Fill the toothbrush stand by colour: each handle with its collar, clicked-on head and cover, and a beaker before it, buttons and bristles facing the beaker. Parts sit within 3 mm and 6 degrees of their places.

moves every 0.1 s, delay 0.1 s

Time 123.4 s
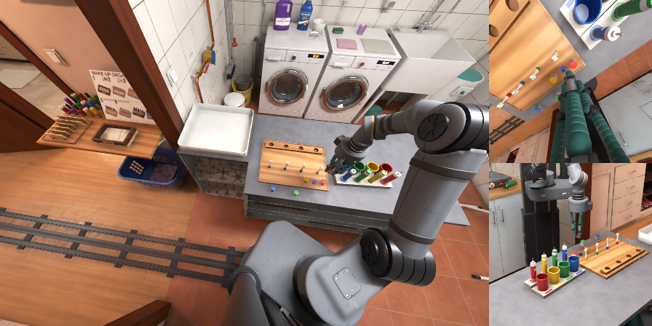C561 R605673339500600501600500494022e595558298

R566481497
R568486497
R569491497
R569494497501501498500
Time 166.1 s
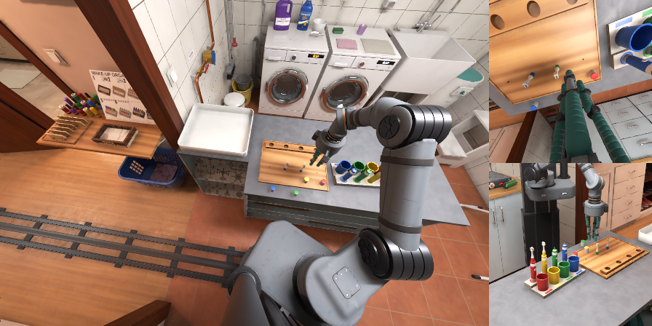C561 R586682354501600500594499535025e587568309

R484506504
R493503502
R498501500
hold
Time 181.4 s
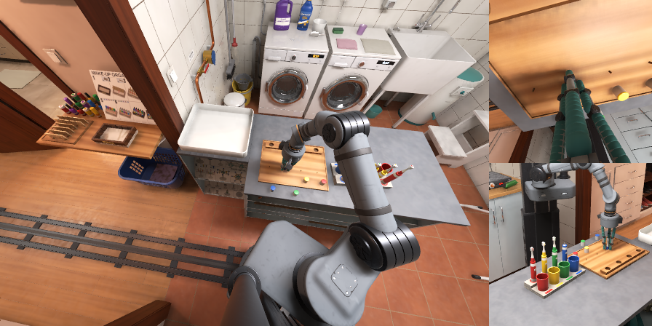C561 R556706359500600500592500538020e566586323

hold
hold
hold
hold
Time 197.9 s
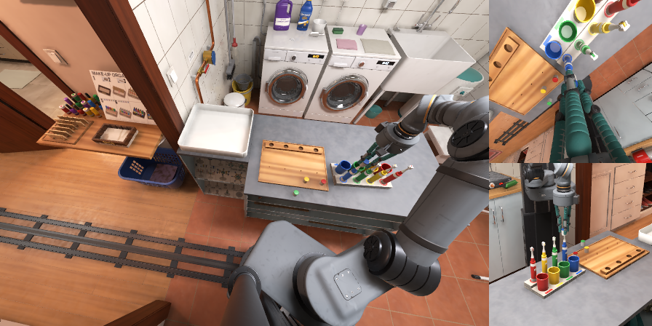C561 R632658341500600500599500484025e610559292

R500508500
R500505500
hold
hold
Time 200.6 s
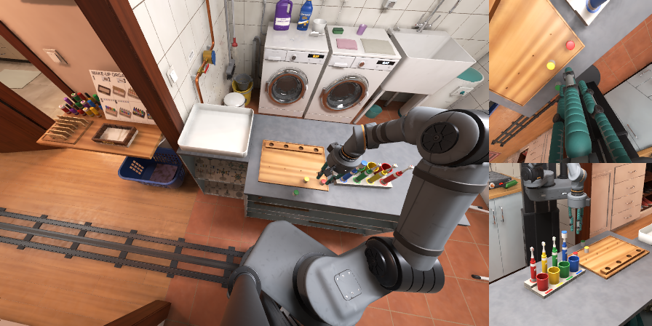C561 R589677328501600500599499484036e590555291

R461537490
R465532491
R471525493
R477519494
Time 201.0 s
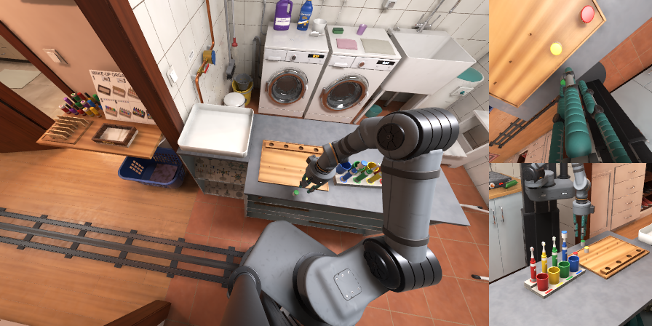C561 R572693324500600500599500484036e577564301

R483512495
R488507497
R494503498
hold
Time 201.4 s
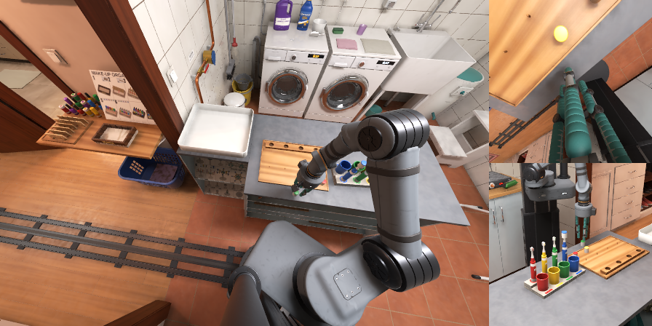C561 R566697322500600500599500484036e573567303

R500500500
hold
hold
hold
hold
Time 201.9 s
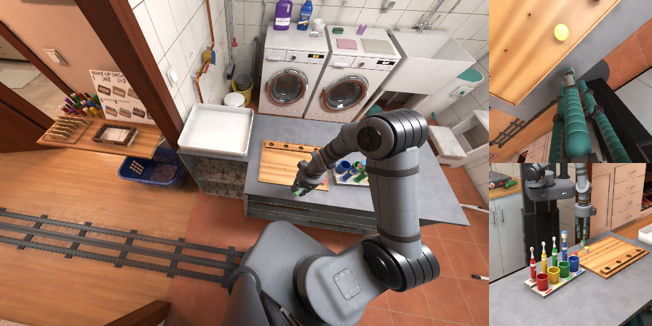C561 R566697322500600500599500485036e573567303

R500511500
R499522500
R499523500
R499517501e499515504
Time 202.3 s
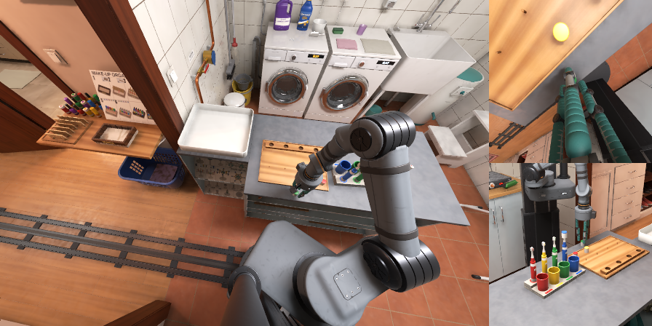C561 R566704322500600500599500484036e571573307

R500509500
hold
hold
R500500500500500500486
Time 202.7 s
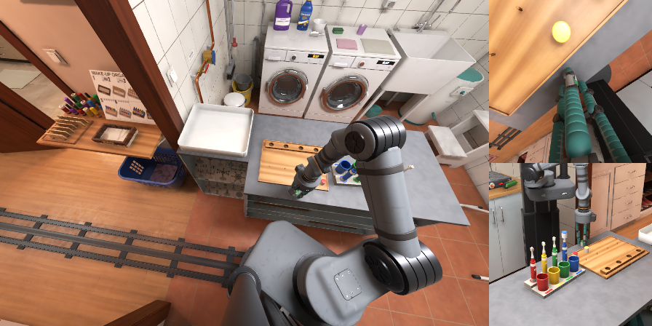C561 R566706322500600500599500484036e571575307

hold
hold
hold
hold
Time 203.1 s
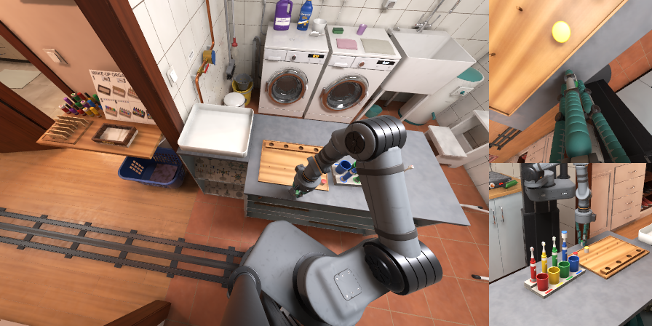C561 R566706322500600500599500484025e571575307

hold
R501488500
R505474500
R517463499
R531458498
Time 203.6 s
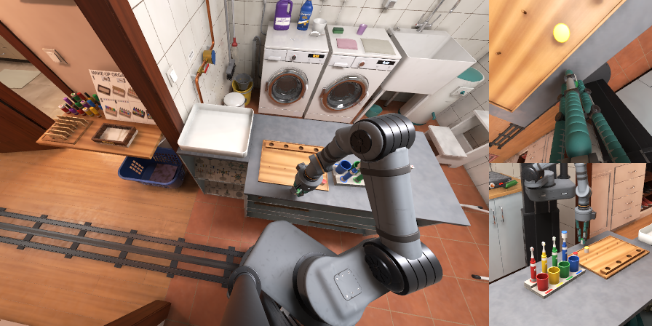C561 R567701322500600500599500485025e573570304

R541456498
R547458498
R550460499
R552463501
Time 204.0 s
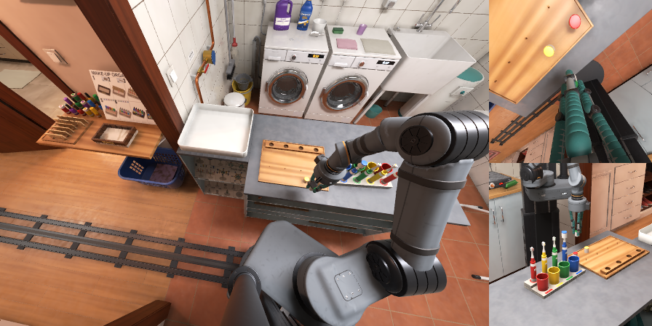C561 R583682322499600501599501485025e586557292

R553465502
R555467504
R556470506
R557472508
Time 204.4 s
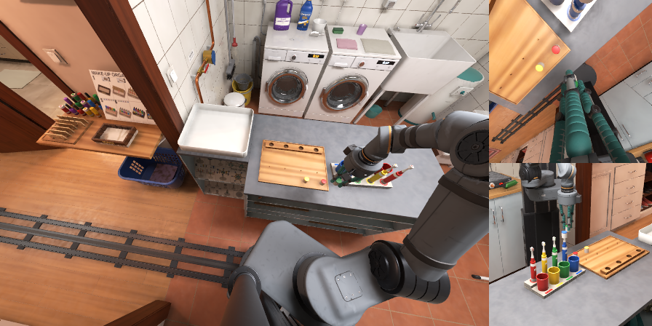C561 R608665323499600500599501484025e600551280

R555476511
R551480513
R544485514
R537489515
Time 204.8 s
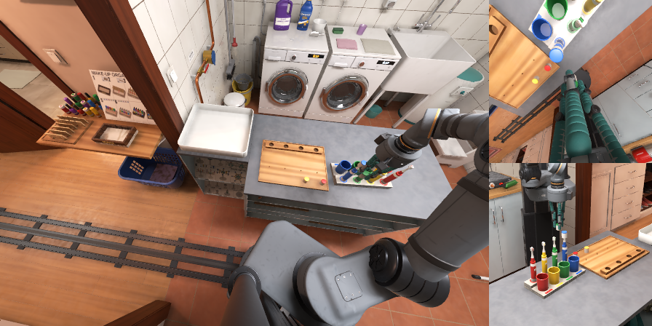C561 R628656327499600500599501484025e607552281

R531492515
R526495515
R524497515
R521498516
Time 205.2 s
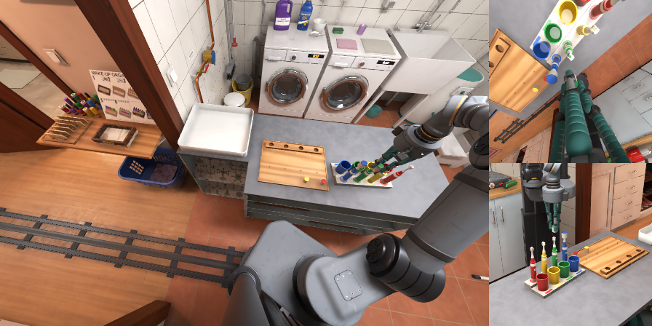C561 R643652334499600500599501484025e615559288

R517499514
R511501511
R506501506
hold
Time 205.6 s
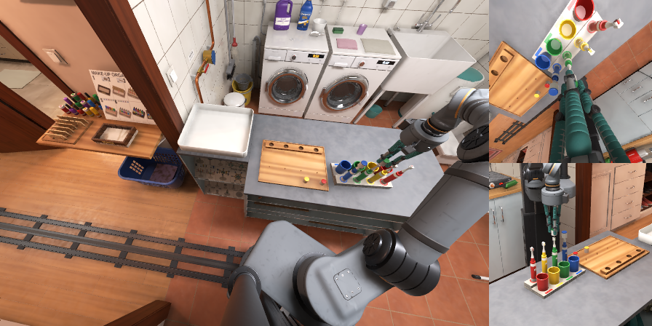C561 R649652340499600500599501484025e618563292

hold
hold
hold
hold
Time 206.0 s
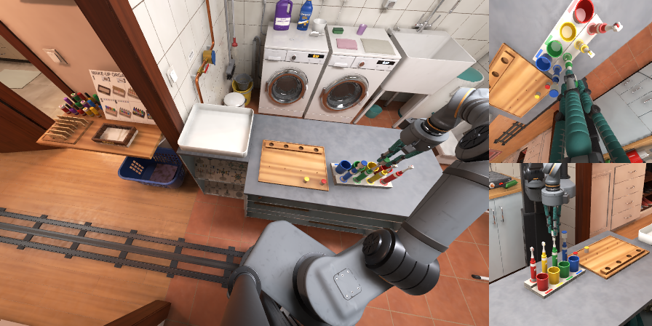C561 R650652340500600500599500484025e618563292

hold
R500502499
R500504499
R501507500
R501510500
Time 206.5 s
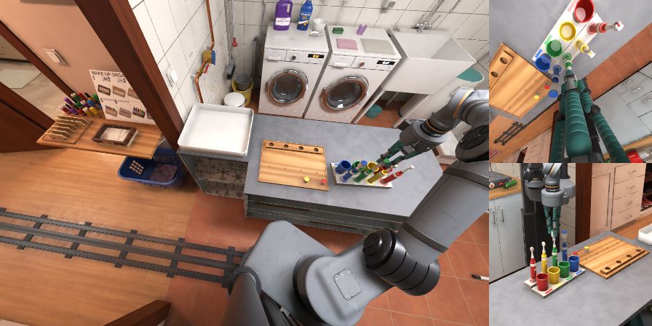C561 R650653339500600500599500484025e618563292

R500511500
R499511500
R499511500
R500510500
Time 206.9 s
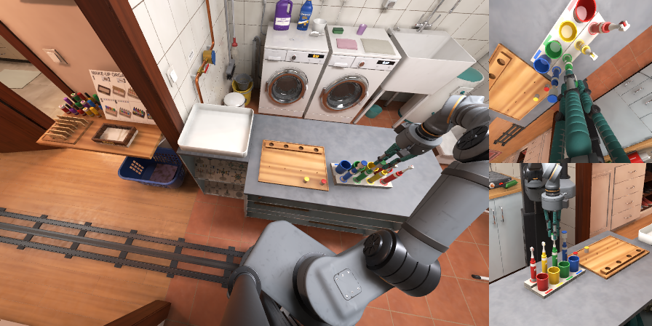C561 R650658339500600500599500484025e619564293

R501508500
R501505500
R500502500
hold
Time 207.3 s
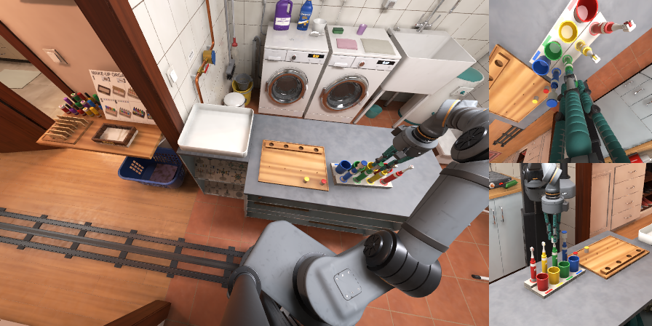C561 R650661340500600500599500484025e620565293

hold
R500500500500499500510
R500500500500499500508
hold
hold
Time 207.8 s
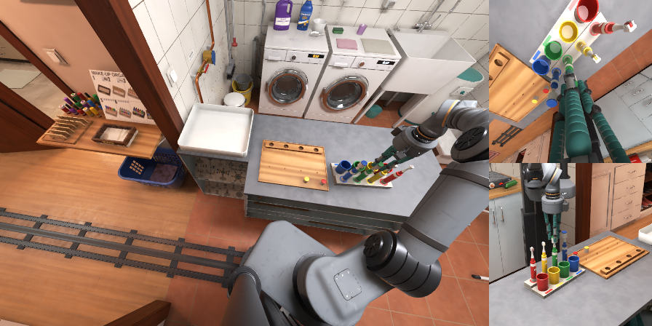C561 R650661340500600500599500485031e620565293

hold
hold
R500490500
R499480500
R494474500
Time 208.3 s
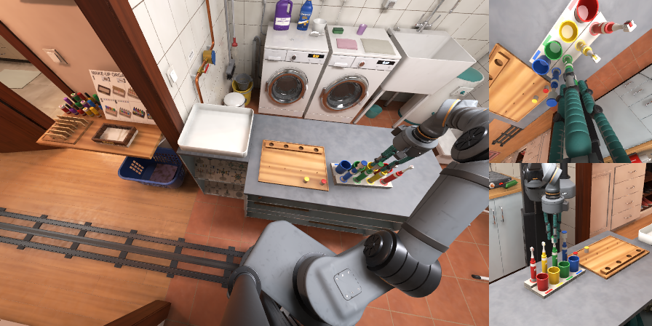C561 R650660339500600500599500485033e619565293

R487475501
R470481502500499500500
R453490503500497500500
R444503502499495500500
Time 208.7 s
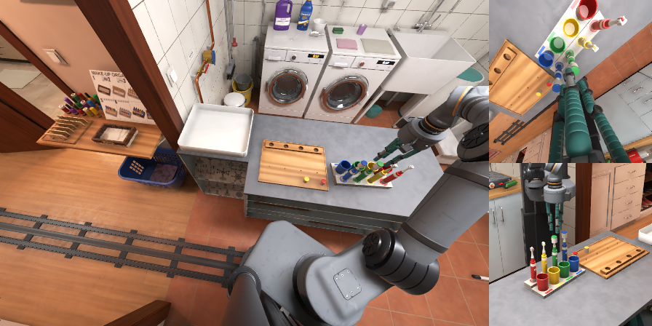C561 R643650340500600501599500486033e614559290

R442515502499494500500
R445526502500494500500e478498501
R447532501500493501503
R451536499500493501503
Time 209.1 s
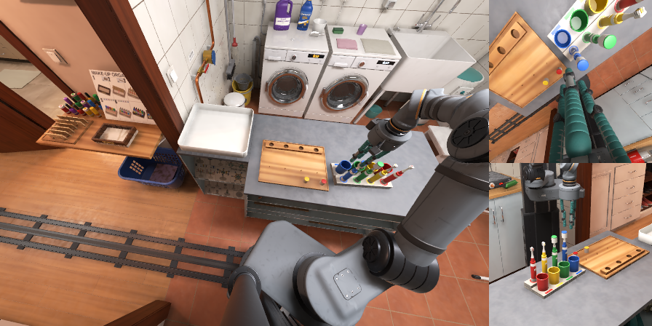C561 R617657341501600500600499495033e600555290

R453540500500493501503
R456543501500493501500
R459544500500494501500
R465542500500495501500
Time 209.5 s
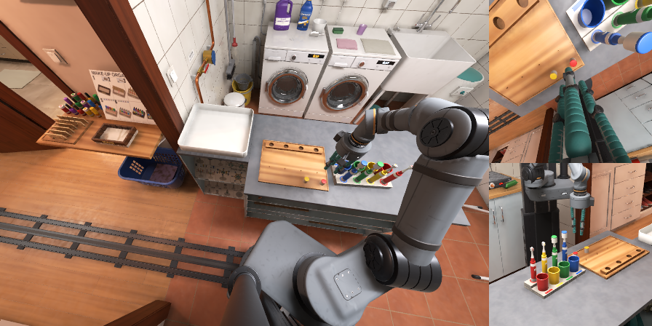C561 R597675340501600500600499506036e592560299

R471539500500496501500
R477533499
R483527499501499500500
R489519500
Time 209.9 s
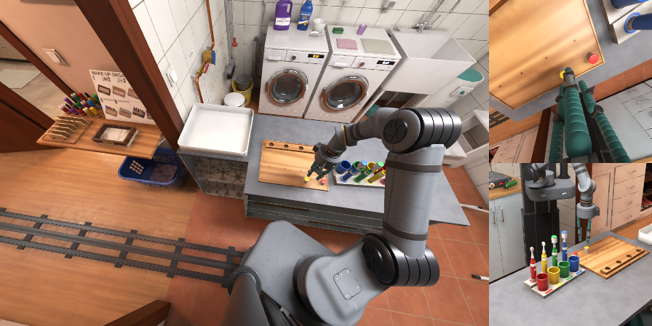C561 R585691340500600499599500510036e586568307

R494512500
R497506500
hold
hold
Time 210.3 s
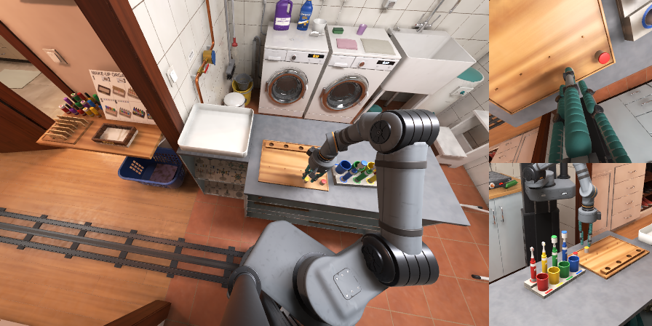C561 R582695340501600500599499511036e584571308

hold
hold
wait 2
R500511500
R501522501
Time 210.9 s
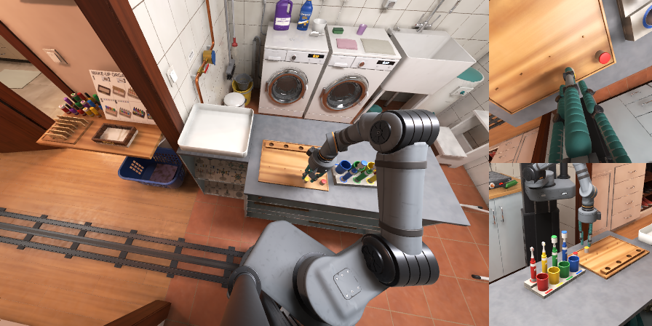C561 R582696340500600500599500511036e584571308

R501523502
R500517502
R500509500
R500502499
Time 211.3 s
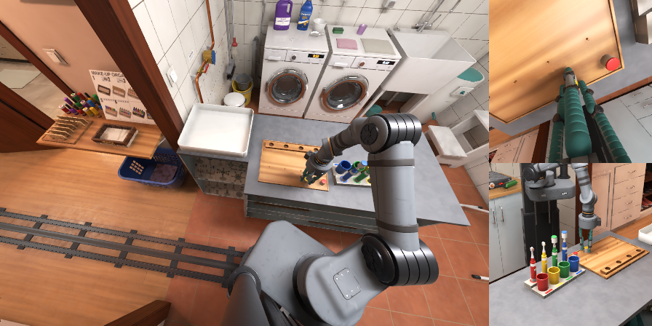C561 R582704340500600500599500511036e584577312

hold
R500500500500500500486
hold
hold
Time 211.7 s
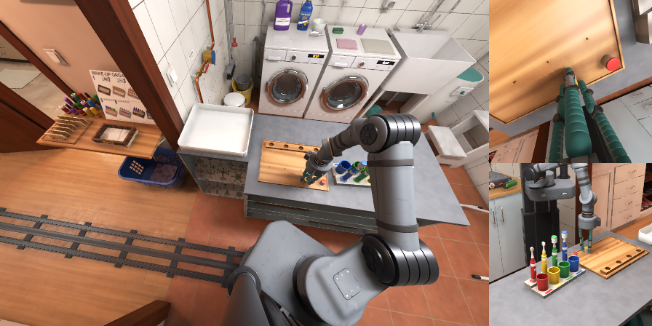C561 R582704340500600500599500511033e584577313

hold
hold
hold
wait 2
R501488499
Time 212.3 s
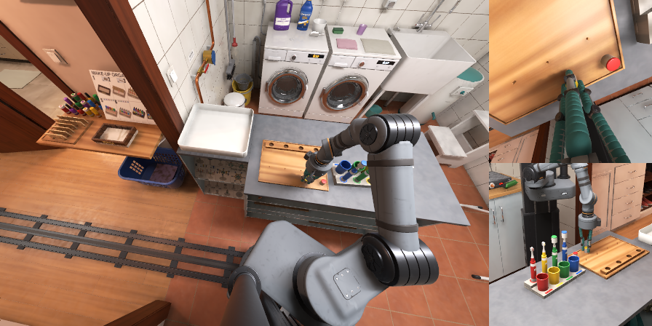C561 R582704340500600500599500511025e584578313

R504475498
R514462495
R526455491
R536453487
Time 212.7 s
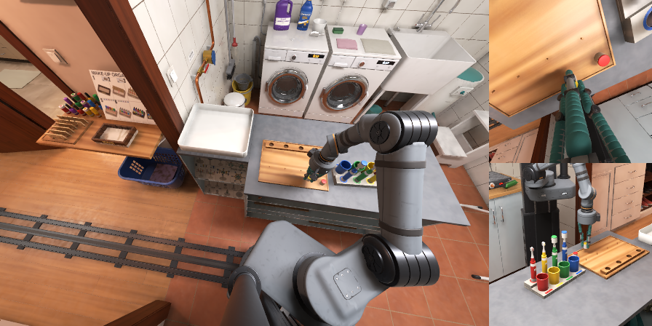C561 R585695339501600501599499511025e586570308

R542453484
R546455483
R549459483499500500500
R553463484
